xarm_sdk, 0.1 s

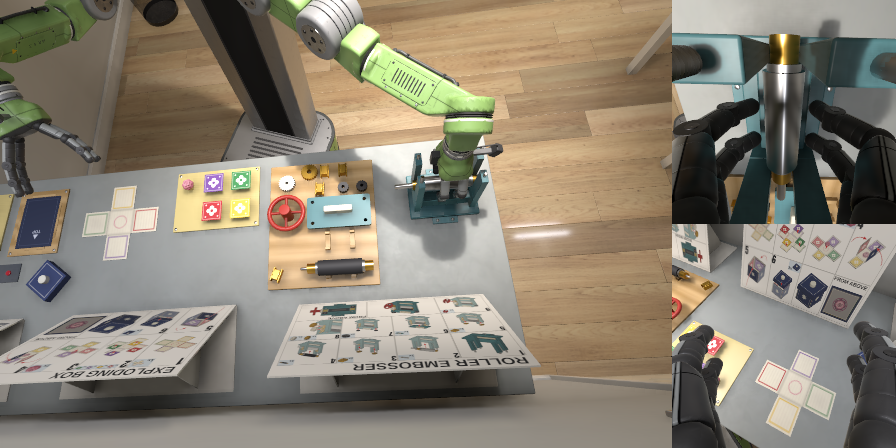R 566 -45 265, 55 56 -62, 74 -67 5, 126, tips 18 -74 147, 18 74 147, -18 74 147, -18 -74 147. L 288 719 83, 0 0 -100, 93 36 0, 46, tips 18 31 146, 18 -31 146, -18 -31 146, -18 30 146. Base. Camera 711 693 918, -29 -21 -94, -31 94 -12
right.set_servo_cartesian([566.4, -45.2, 265.3, 175.6, -51.6, 51.0])
right.set_gripper_position(850)
right.move_thumb(18.4, -73.8, 146.7)
right.move_index(18.4, 73.7, 146.7)
right.move_middle(-18.4, 73.7, 146.7)
right.move_ring(-18.4, -73.7, 146.7)
left.set_servo_cartesian([287.6, 718.9, 82.9, -180.0, -0.1, 111.0])
left.set_gripper_position(308)
left.move_thumb(18.5, 30.7, 146.1)
left.move_index(18.4, -31.0, 146.4)
left.move_middle(-18.4, -31.0, 146.4)
left.move_ring(-18.4, 30.4, 146.2)
base.move(0.0, 0.0, 0.0)

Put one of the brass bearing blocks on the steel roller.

right.set_servo_cartesian([566.4, -45.3, 265.4, 175.6, -51.6, 51.0])
left.set_servo_cartesian([288.0, 719.4, 98.6, -180.0, -0.1, 111.0])
left.set_gripper_position(270)
left.move_thumb(18.5, 27.7, 146.1)
left.move_index(18.4, -27.0, 146.4)
left.move_middle(-18.4, -27.0, 146.4)
left.move_ring(-18.4, 27.4, 146.2)
base.move(0.1, 0.0, 0.0)
